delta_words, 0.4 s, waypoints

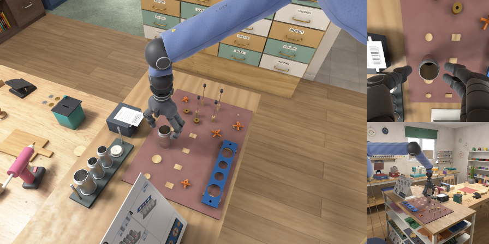R -62 794 615, 0 100 0, 90 0 -43, 75, tips 0 -50 176, 15 47 177, -15 48 178. Base. Camera 909, 2 77 63, 100 -2 0

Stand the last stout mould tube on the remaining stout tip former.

R right 1 down 27 tipaway 0 open 1t500500500i500500500m500500500 B500500500
